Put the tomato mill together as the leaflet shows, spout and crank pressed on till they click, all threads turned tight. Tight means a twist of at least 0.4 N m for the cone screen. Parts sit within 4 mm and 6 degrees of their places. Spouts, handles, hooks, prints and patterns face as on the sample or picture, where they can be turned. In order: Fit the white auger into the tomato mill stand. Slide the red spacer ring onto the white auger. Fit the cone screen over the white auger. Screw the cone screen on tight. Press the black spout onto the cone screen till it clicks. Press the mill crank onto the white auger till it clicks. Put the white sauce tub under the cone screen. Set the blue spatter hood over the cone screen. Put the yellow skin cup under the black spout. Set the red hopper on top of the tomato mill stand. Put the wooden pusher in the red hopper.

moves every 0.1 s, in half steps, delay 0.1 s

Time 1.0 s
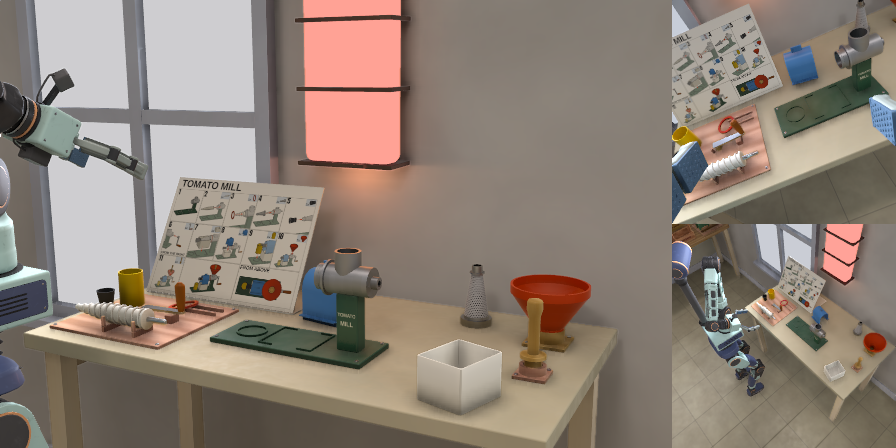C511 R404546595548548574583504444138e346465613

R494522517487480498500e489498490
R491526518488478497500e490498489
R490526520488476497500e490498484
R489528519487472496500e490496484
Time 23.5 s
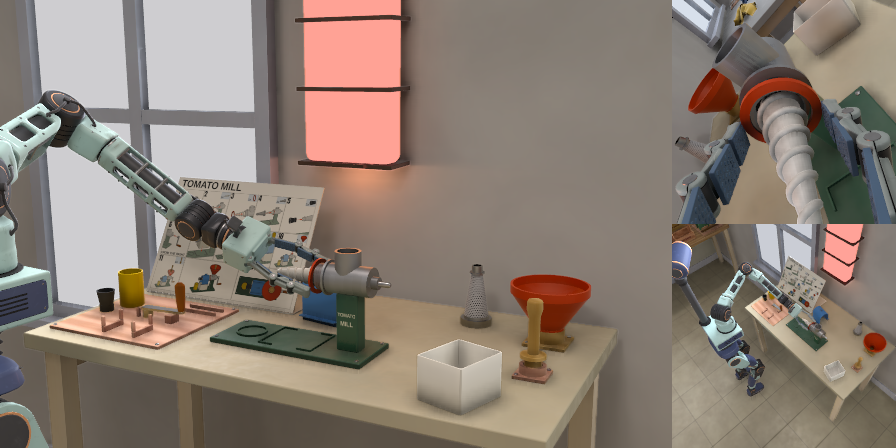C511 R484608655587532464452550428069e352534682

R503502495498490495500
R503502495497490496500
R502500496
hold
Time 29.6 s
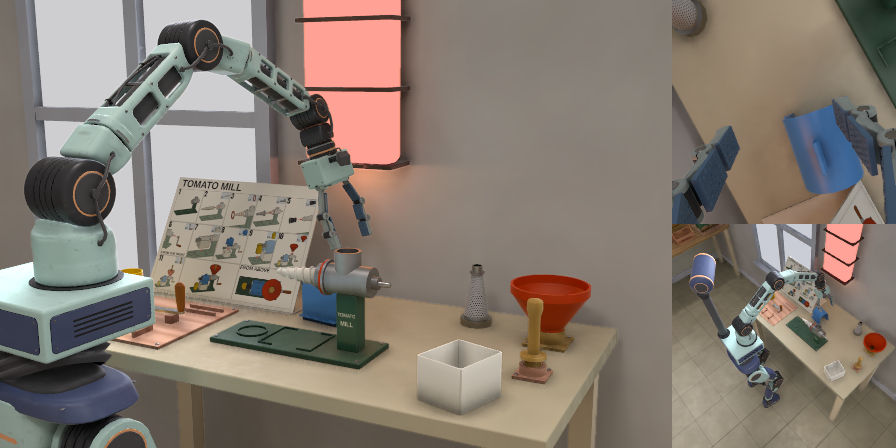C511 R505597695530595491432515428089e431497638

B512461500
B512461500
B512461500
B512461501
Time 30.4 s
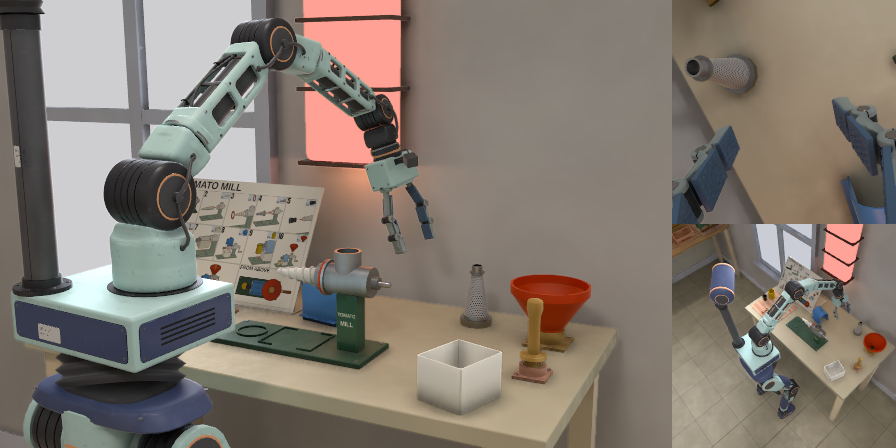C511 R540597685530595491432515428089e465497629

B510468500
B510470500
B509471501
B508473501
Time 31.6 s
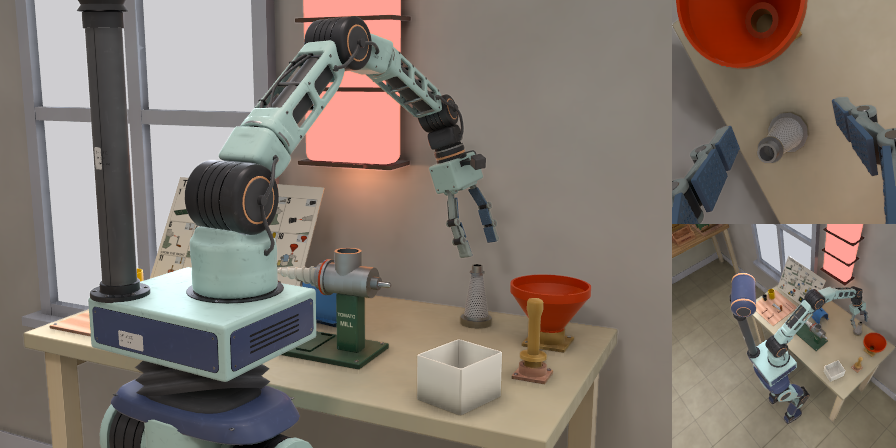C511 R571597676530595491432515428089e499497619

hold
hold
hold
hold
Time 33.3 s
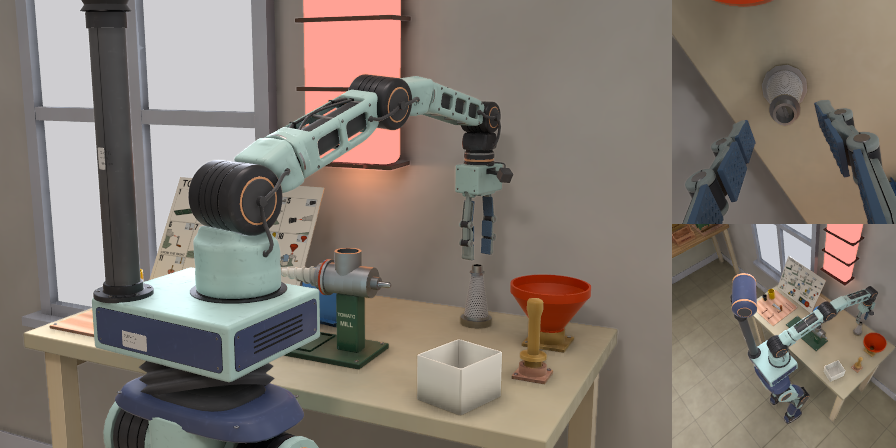C511 R572603690500600499431499427060e516522624

R500502500
R500514500
R501530498
R499546497
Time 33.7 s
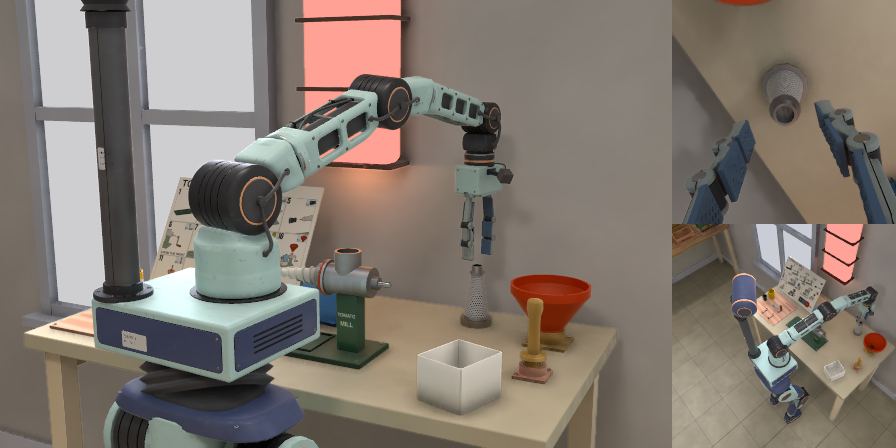C511 R572604690500600499431500427060e516522624

R499552497
R500546500
R500536500
R500522500
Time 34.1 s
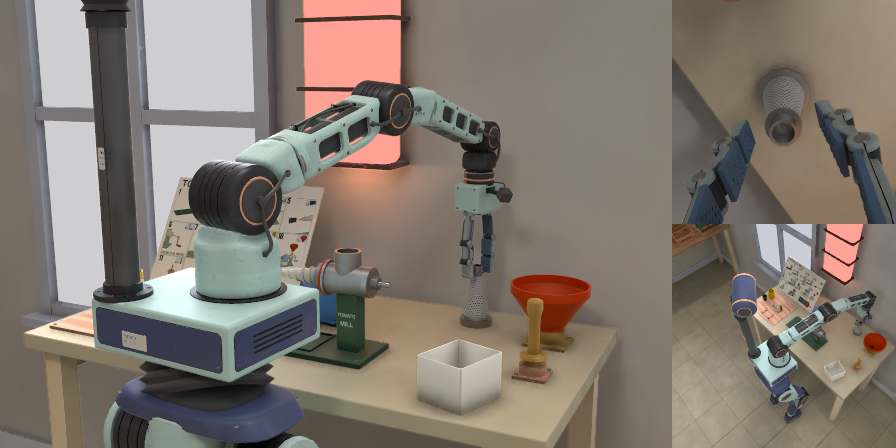C511 R572616690500600499431499427060e517526625

R500510500
hold
R500500500
hold
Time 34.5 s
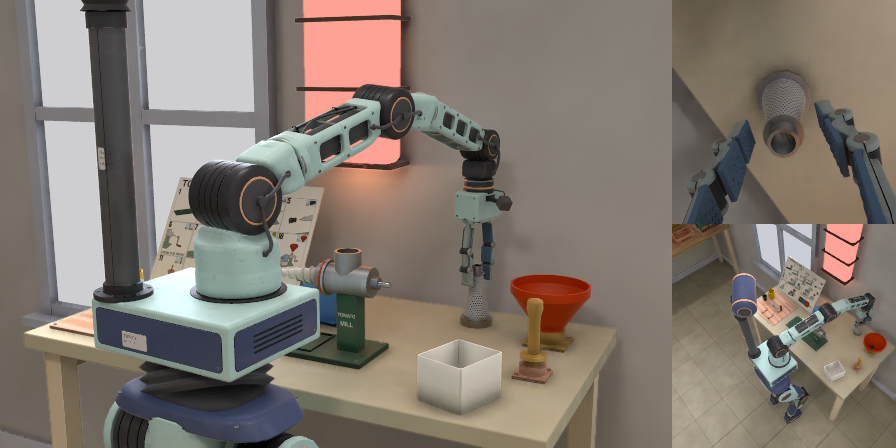C511 R572618690500600499431500427060e517526625

R500500500500500500460
R500500500500500500460
R500500500500500500460
R500500500500500500460
R500500500500500500466
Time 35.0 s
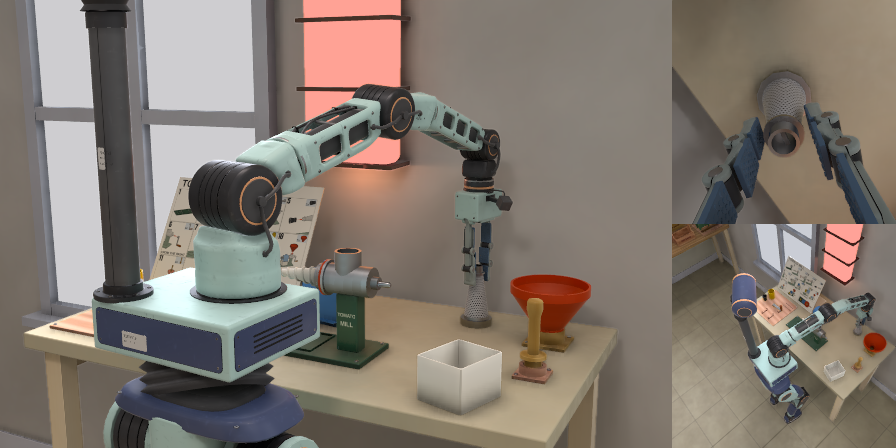C511 R572618690500600499431500427034e517526625

hold
hold
hold
hold
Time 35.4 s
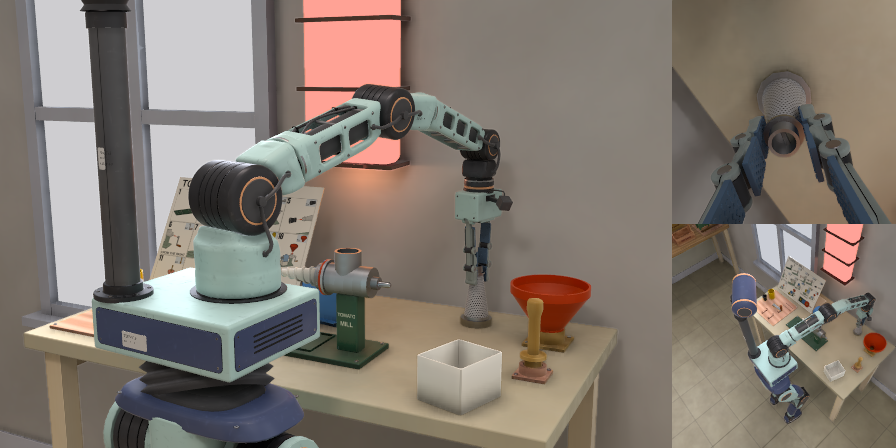C511 R572618690500600499431500427030e517526625

hold
R500484500
R500464500
R500438500
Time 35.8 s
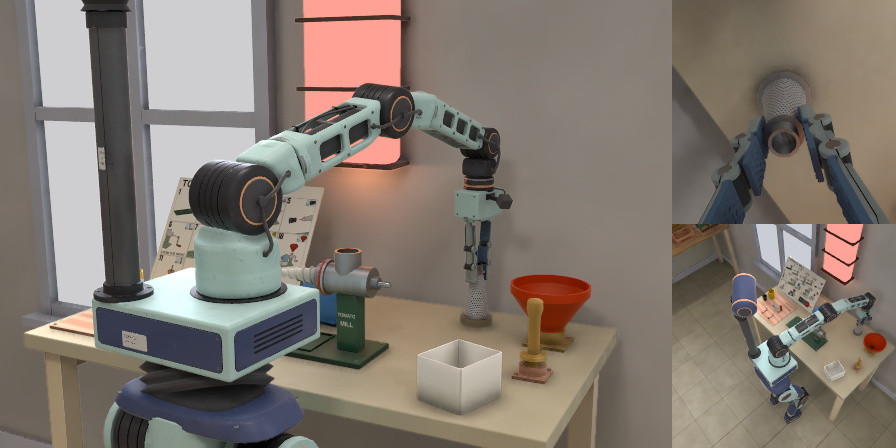C511 R572614690500600499431500427030e517525624

R500426500
R500434500
R500456500
R500480500
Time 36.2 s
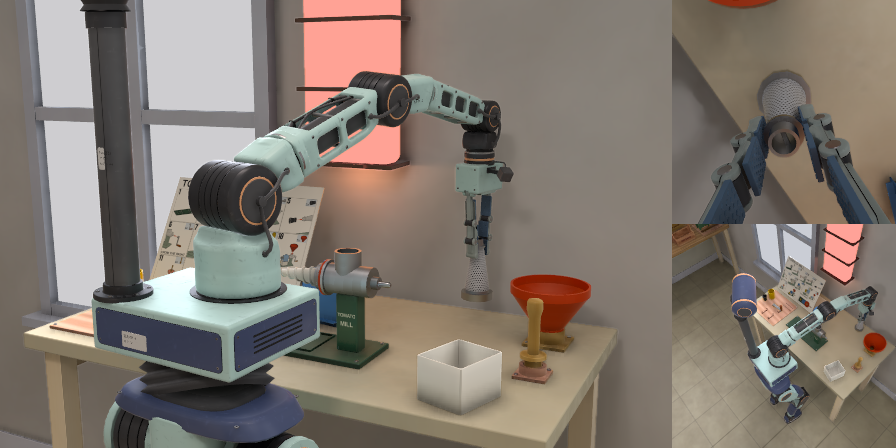C511 R572601689500600500431500427030e516520623

R499492502
hold
R500500500
hold
B497504500
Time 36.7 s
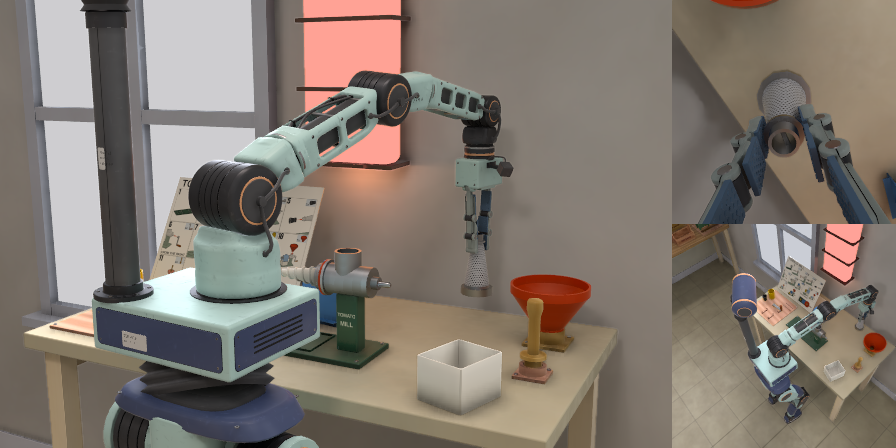C511 R572600690500600499431500427030e516520623

B492509500
B486516500
B481522500
B477527500
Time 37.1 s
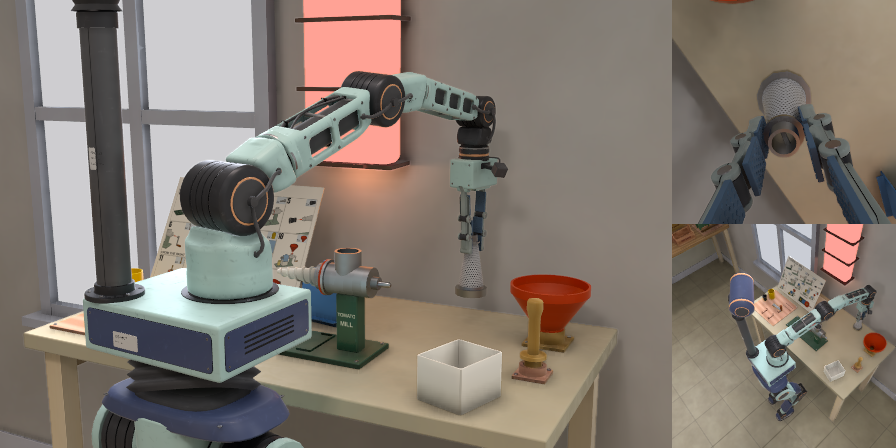C511 R566600689500600499431499427030e507520622

B474530500
B471533500
B471534500
B471534501
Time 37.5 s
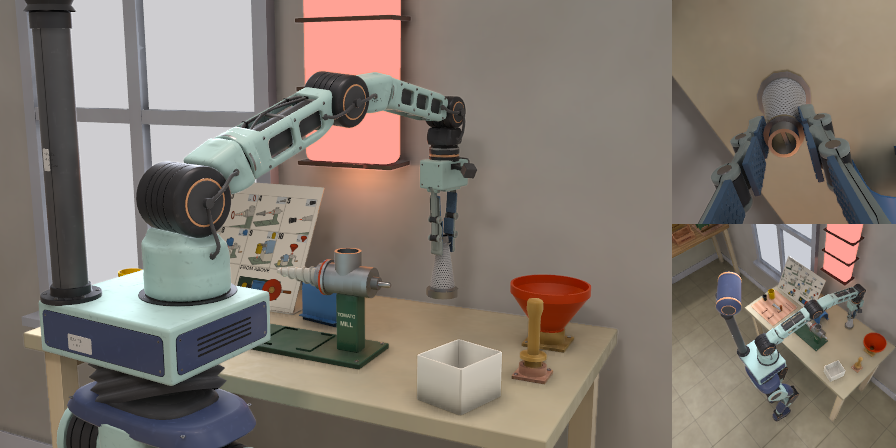C511 R551600687500600499431500427030e494520620

B472533501
B475529500
B478525500
B482520500
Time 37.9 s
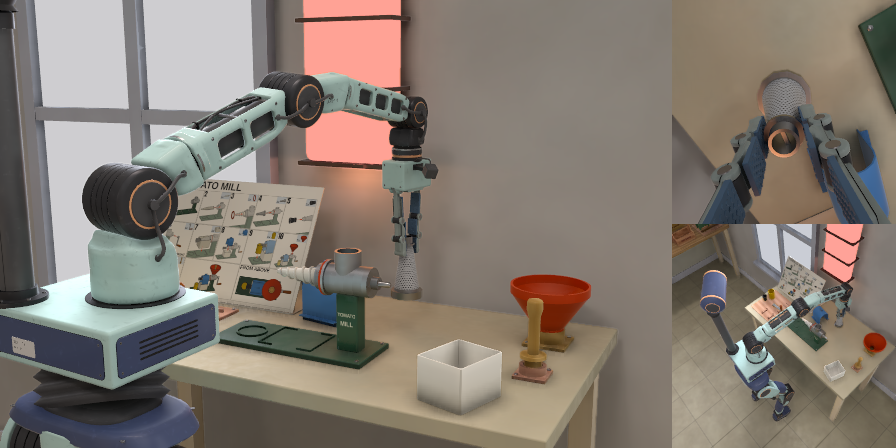C511 R531600684500600499432500427030e475520618

B487515500
B493509500
hold
hold
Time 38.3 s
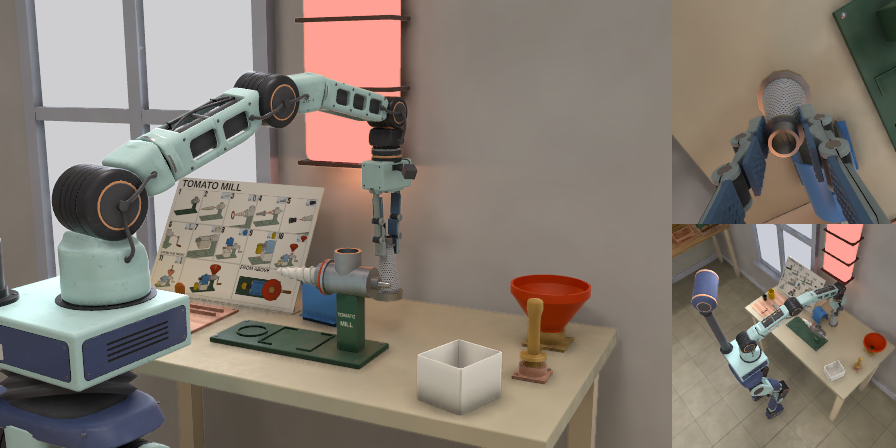C511 R522600683500600500432500427030e466520617

hold
hold
hold
R485492499495496497500
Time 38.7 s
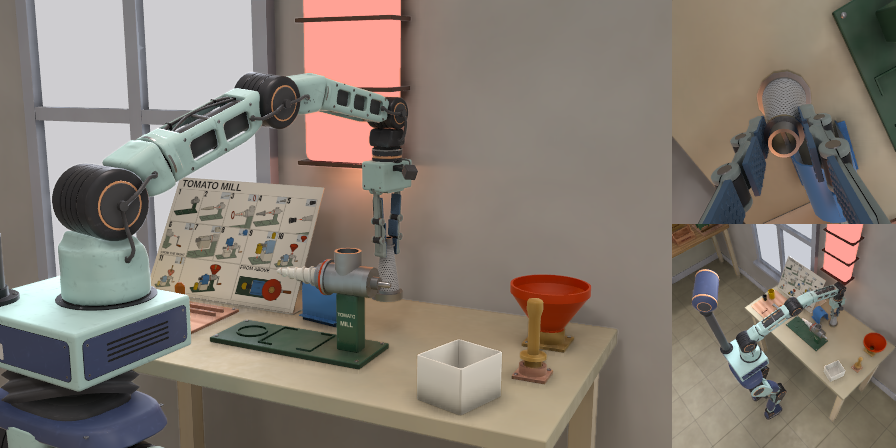C511 R523600683500600499432500427030e466520617

R465482499489490495500
R440470500483484489500
R424464501477480487500
R416460499476478486500
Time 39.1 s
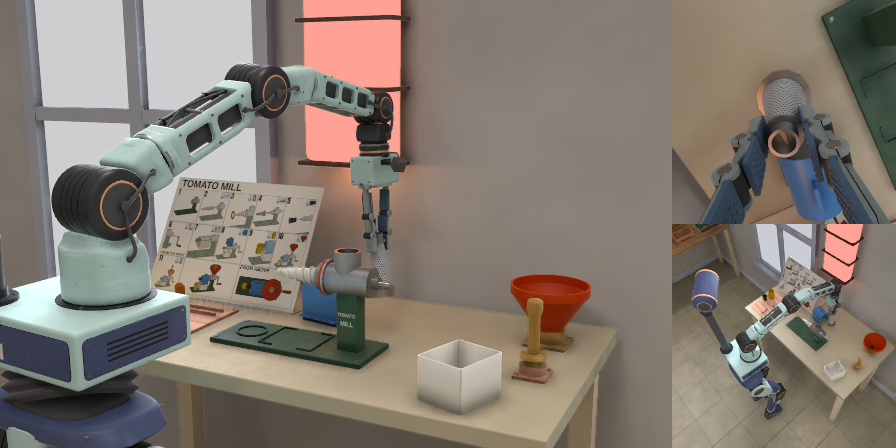C511 R514596683506599491438496422030e457512620

R414460498476476486500
R416460499476476486500
R413460500474478485500
R418464500473478487500
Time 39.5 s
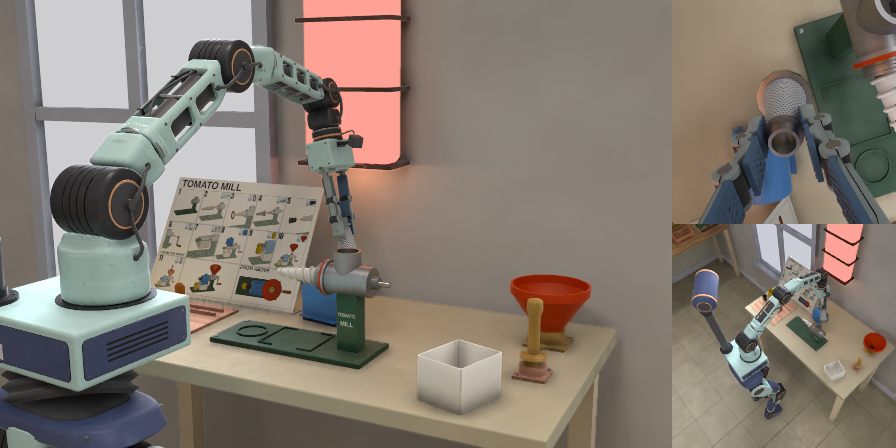C511 R495587683520595475452488413030e441503623

R418468500475478488500
R418472500476478486500
R418476500476476486500
R420486499476478486500
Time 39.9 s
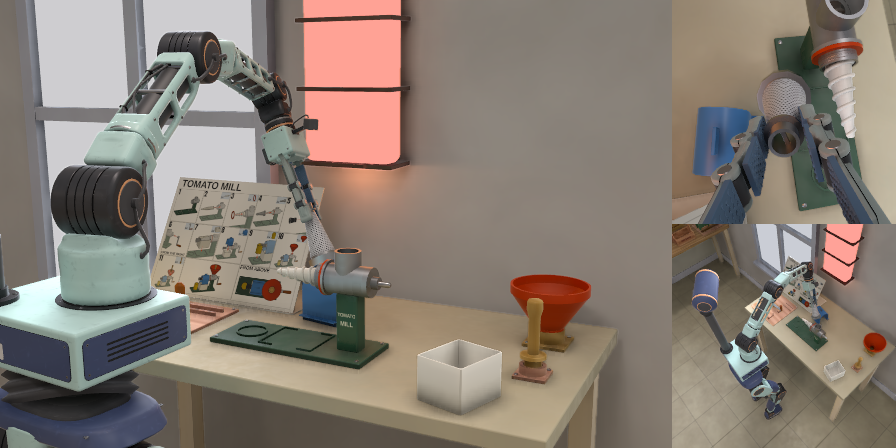C511 R477580683536586463465475410030e427501627

R420492499476478486500
R422498500474478485500
R422504500474478485500
R424514501475478488500
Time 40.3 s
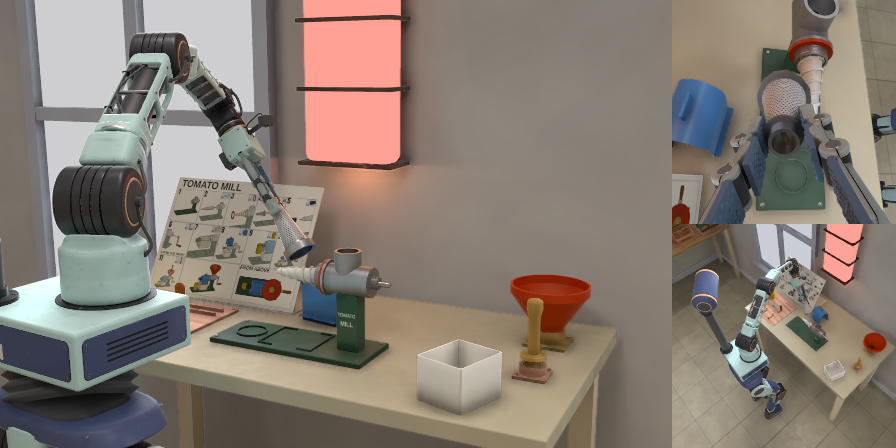C511 R462579683550575456476463410030e417503629

R427520500475478488500
R427528500476476486500
R428536501476478486500
R430544502476478486500
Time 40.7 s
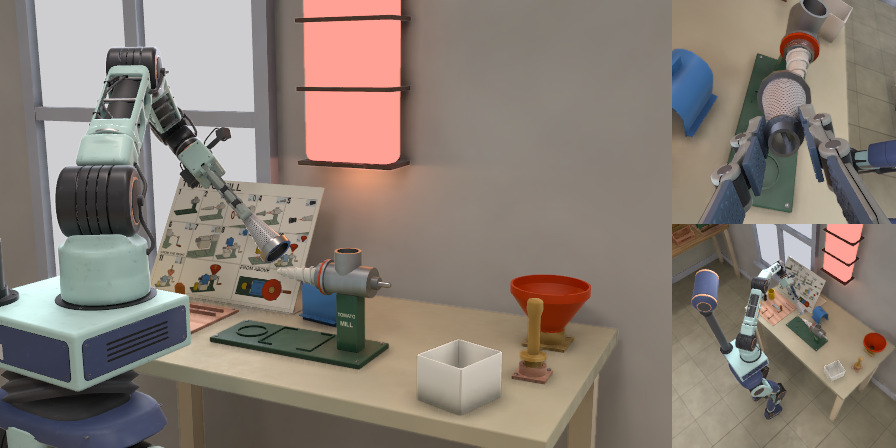C511 R443584683567558454488447416030e401511635

R437552501476478486500
R462554491476482482500
R491552482477486478500
R517536479485492481500
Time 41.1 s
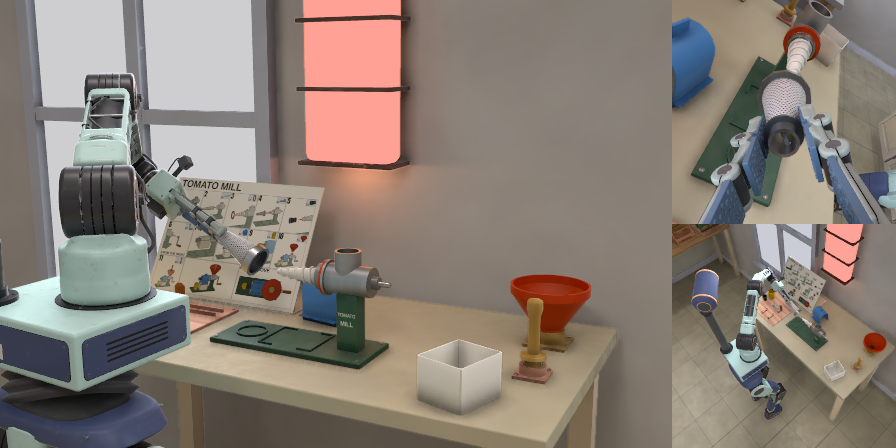C511 R433593682578543455492435425030e393521638

R527522480491496487500
R521508488495500493500
R508502497
hold
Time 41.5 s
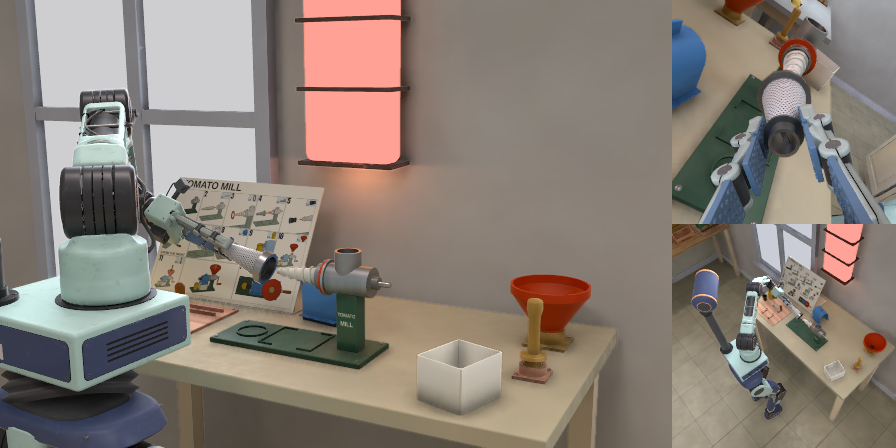C511 R437599679584530455488429430030e391528640

hold
R513506491498500495500
R529512481494500488500
R546518473491500482500
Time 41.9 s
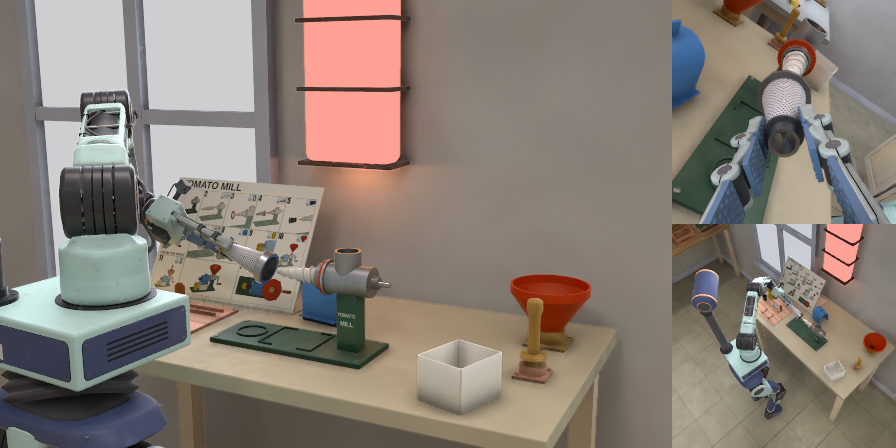C511 R439600677585527454486429431030e391529640

R553522472490500480500
R557524470488500479500
R551522472489500481500
R548518474492500485500
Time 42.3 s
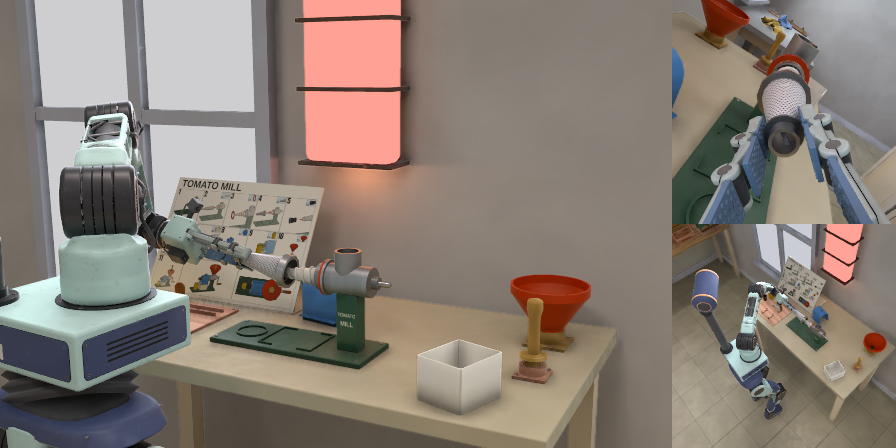C511 R450604671587510453475427437030e393536642

R543514476493500488500
R536508480495500491500
R530508483497500492500
R518504491
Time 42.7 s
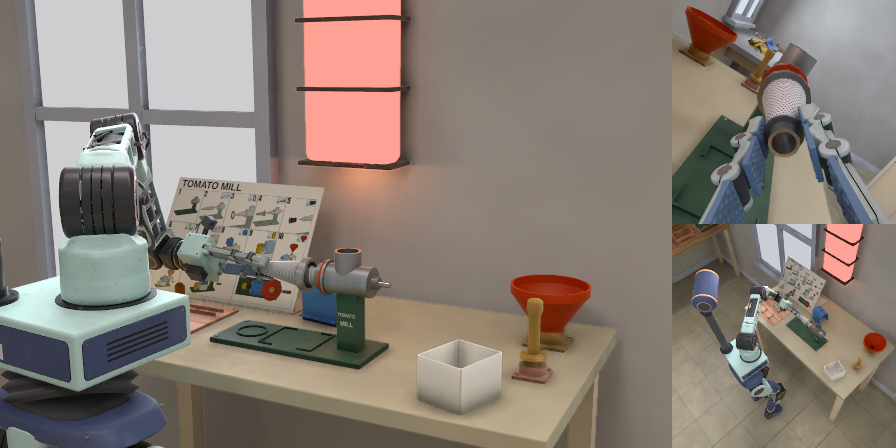C511 R459607666588501452468426440030e395540643

hold
hold
hold
R504500497498500499500
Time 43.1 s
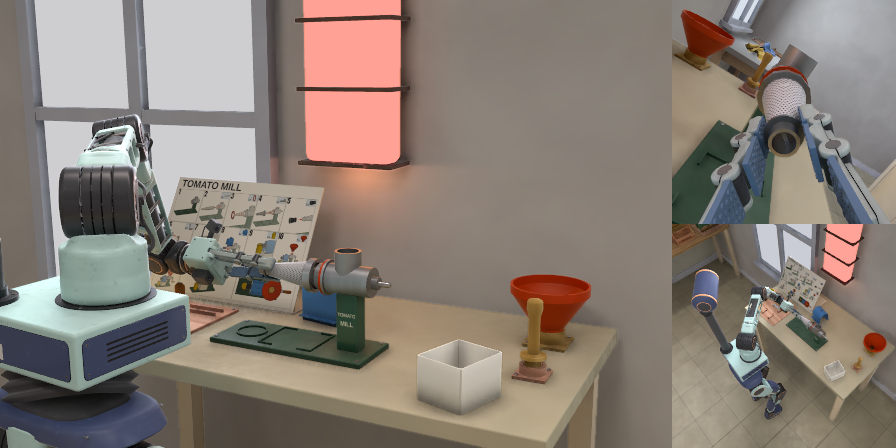C511 R461608666588500452467427440030e395540643

R509500495
R512500494
R509500495
hold
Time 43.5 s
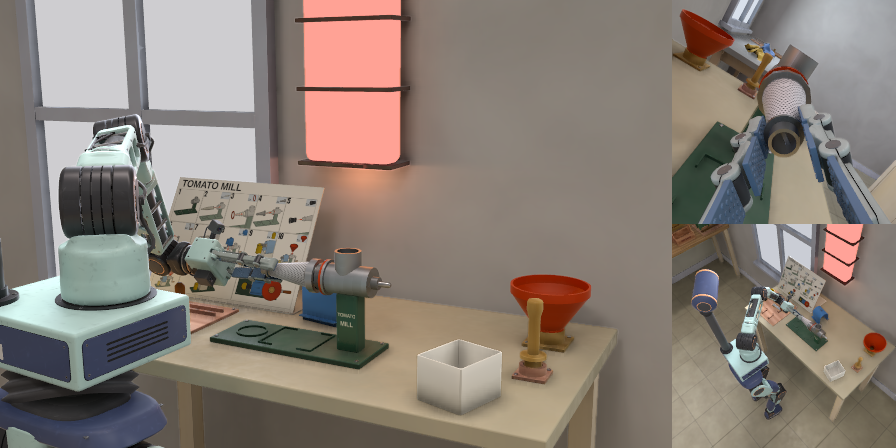C511 R462608665588499452467426441030e396540643

hold
hold
R504498497
R507498495
R509500495
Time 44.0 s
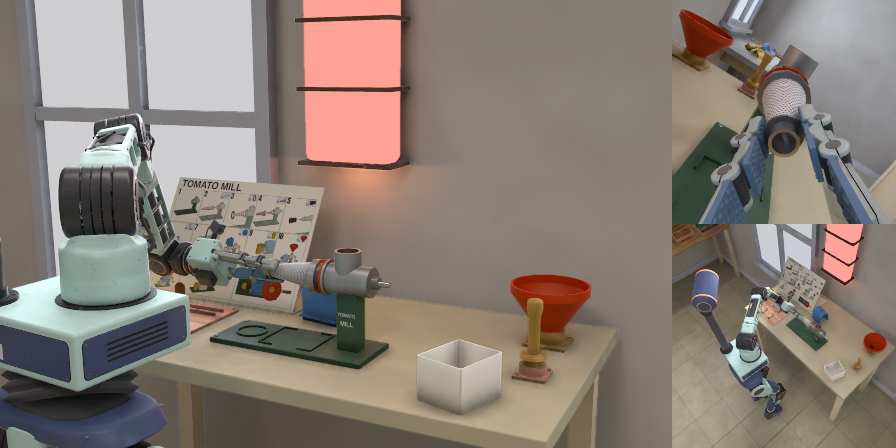C511 R463608664588499452467426441030e396539643

R508500497506500496500
R505500498536500480500
R504500497570500461500
R502500496587500453500
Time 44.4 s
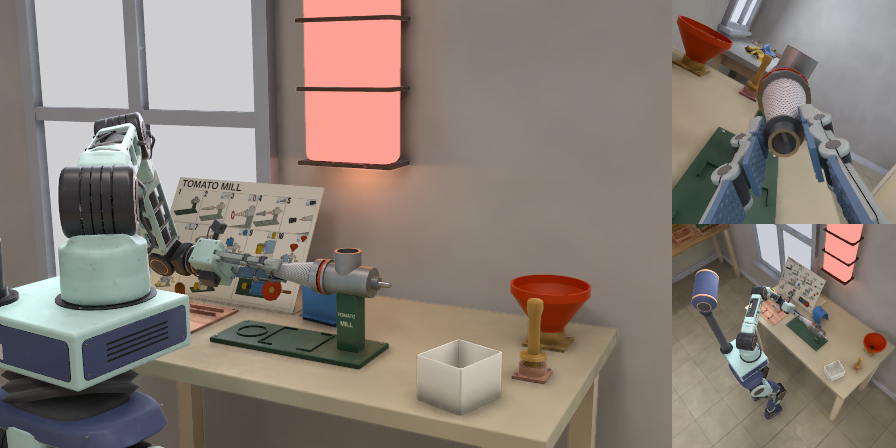C511 R464608664588499452463435433030e396539643

R502500496591500450500
R501500498590500452500
R502500496590500452500
R502500496588500451500
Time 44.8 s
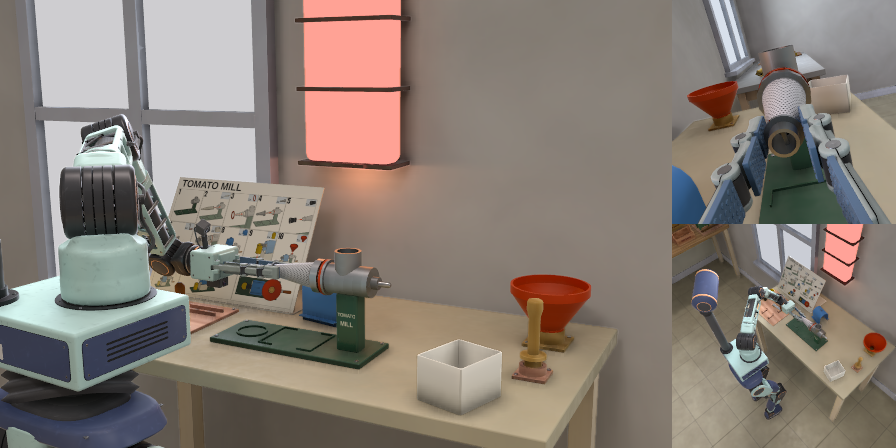C511 R464608664588499452453515413030e388541642

R502500496588500451500
R502500496588500451500
R502500496588500451500
R502500496588500451500
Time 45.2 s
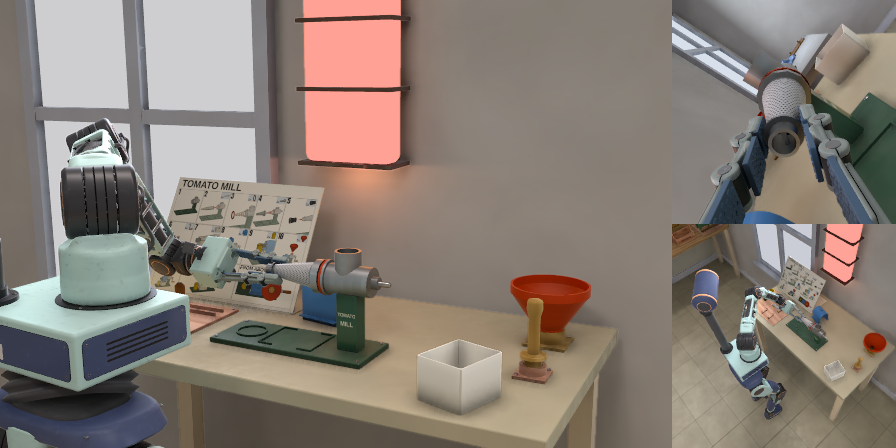C511 R465608664588499452468573440030e384543641

R502500496591500450500
R502500496590500452500
R502500496590500452500
R502500496587500453500
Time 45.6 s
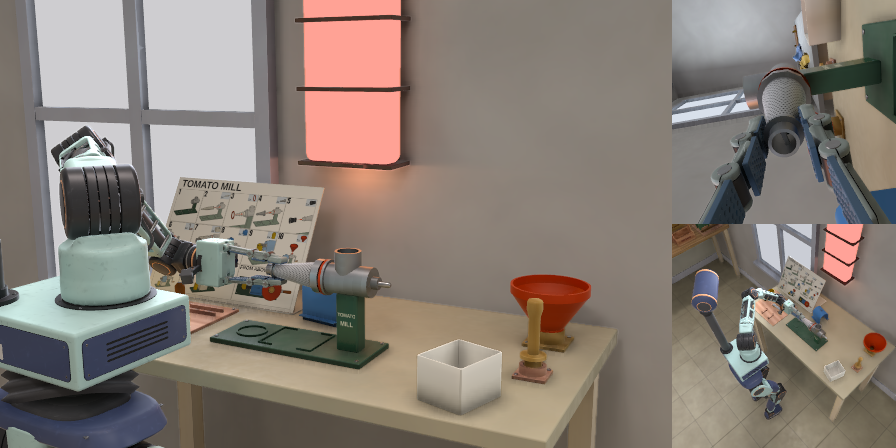C511 R465608664588500452505599509030e376548639

R502500496590500452500
R502500496590500452500
R502500496590500452500
R502500496590498452500
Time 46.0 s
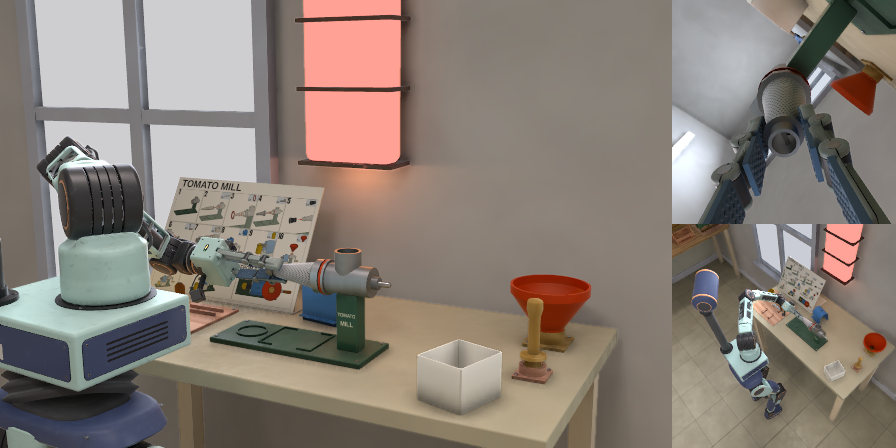C511 R465608664588500452536565567030e370554637

R502500496591498450500
R502500496588500451500
R502500496582500455500
R502500496551500472500
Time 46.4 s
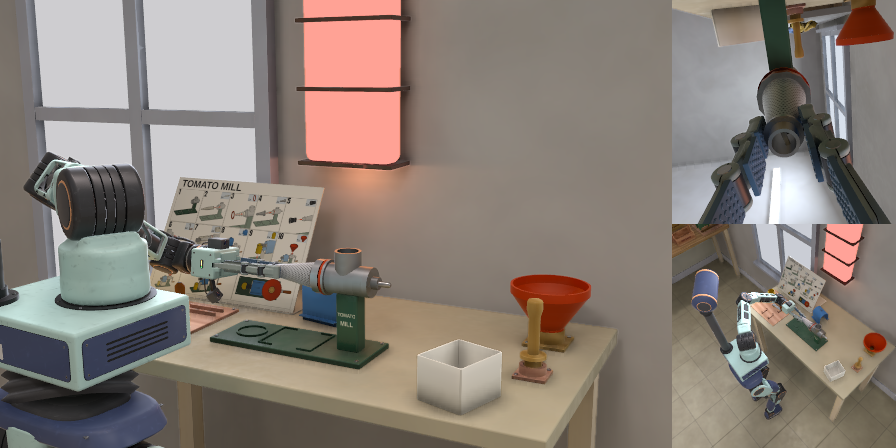C511 R465608664588501452548495588030e365561633

R501500498519500489500
hold
hold
R501500498500500500521
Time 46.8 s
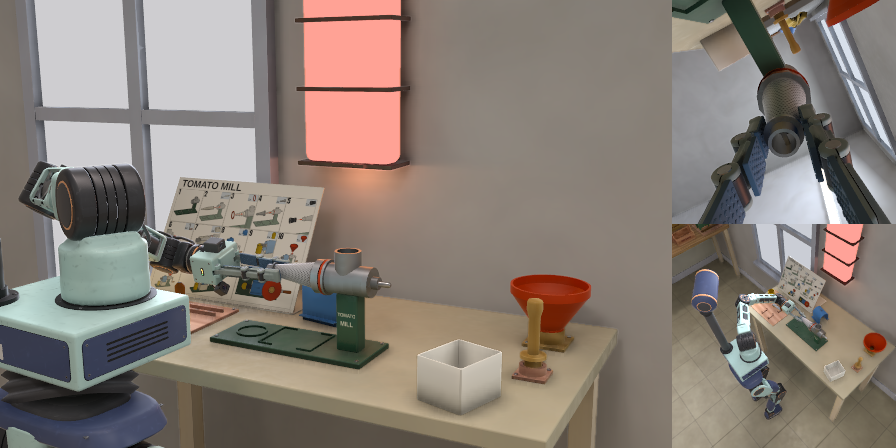C511 R465608664588501452546477586030e364562633

R498500499494500504500
R498500499462500519500
R500500500428498539500
R500500500415500548500
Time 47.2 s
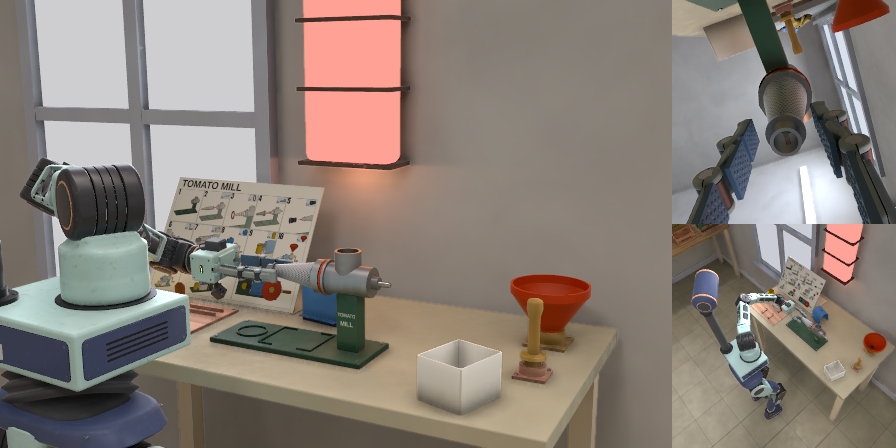C511 R465608663588500453547508588051e366558634

R498500499410500548500
R500500500410500548500
R500500500413500547500
R500500500410500548500
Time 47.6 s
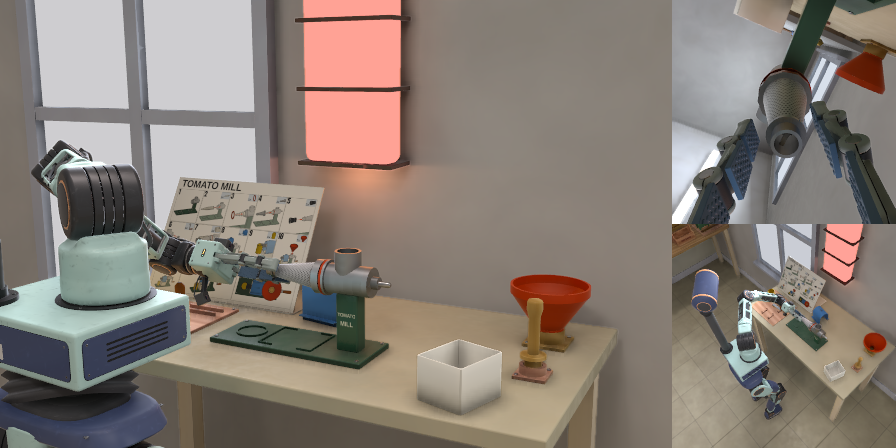C511 R464608663588500452531575558051e372551637

R500500500412500549500
R500500500410502548500
R500498500410500548500
R502500501413500547500
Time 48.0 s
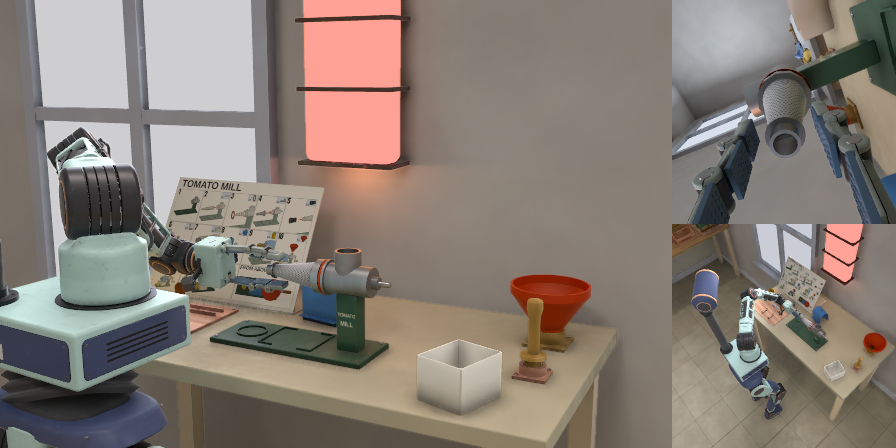C511 R464608663588500452498600496051e378546640

R502500501413500547500
R500500500410500548500
R500500500413500547500
R500500500410502548500
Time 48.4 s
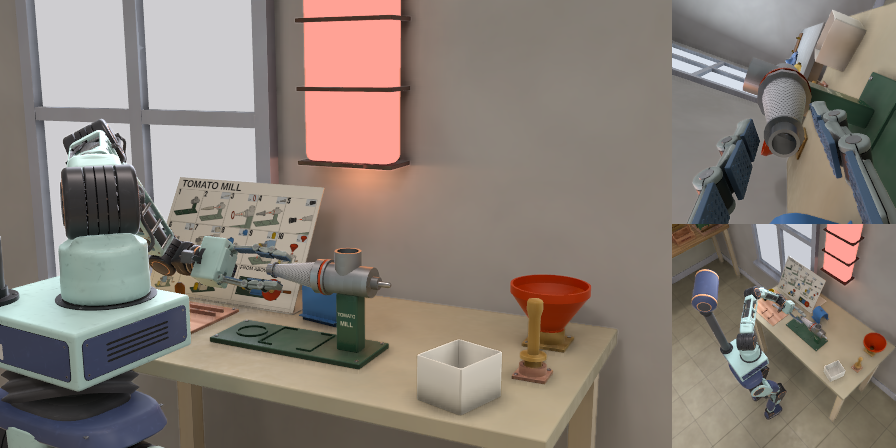C511 R465608663588499452469576443051e383543641

R502500501410502548500
R500500500413500547500
R500500500410500548500
R500500500410500548500
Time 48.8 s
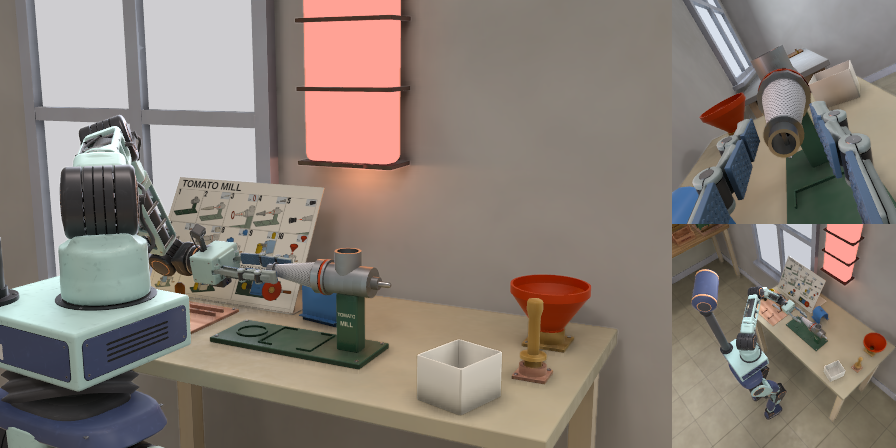C511 R465608664588499452452500412051e391541643

R500500500412500549500
R500500500412500549500
R500502500410500548500
R500502500410500548500
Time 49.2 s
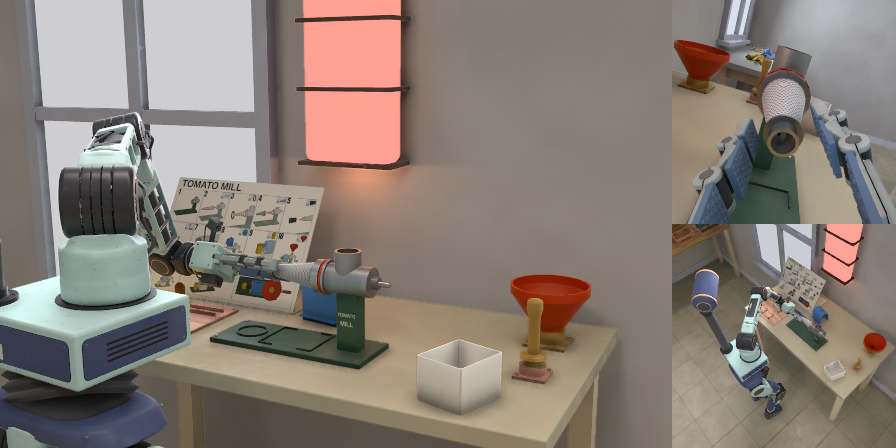C511 R465608664588499452462438431051e395539643

R500500500413500547500
R500500500410500548500
R501500498418500545500
R500500500449500528500
